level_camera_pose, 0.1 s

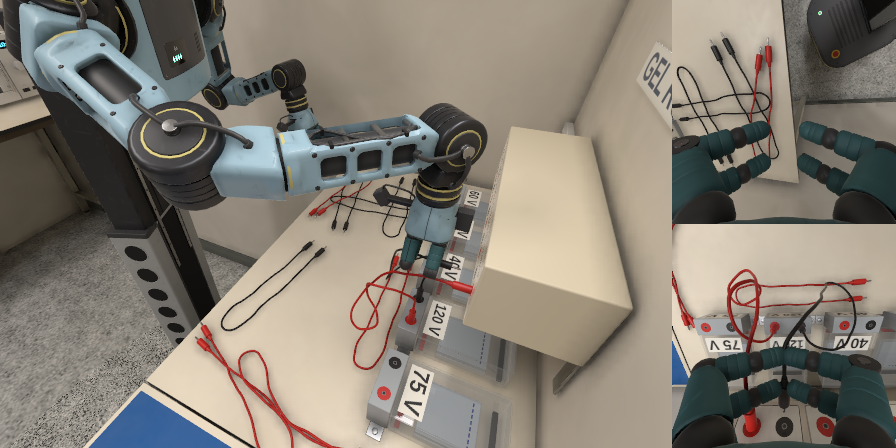R 137 395 382, 1 100 -1, 44 0 90, 0, tips 19 -4 106, 19 5 106, -19 10 107, -19 -10 107. L -78 449 875, 21 97 -11, -81 24 53, 24, tips 19 20 109, 19 -20 109, -19 -20 109, -19 21 109. Base. Camera 580, -1 63 78, 100 2 0
R534599345501600499544500590000t500500500i500500500m500500500r500500500 L481612469521597489419524553024t500500500i500500500m500500500r500500500 B500500500

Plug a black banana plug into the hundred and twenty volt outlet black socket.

R534599345502600499544500590000t500513488i500480479m500479479r500522478 L480612469
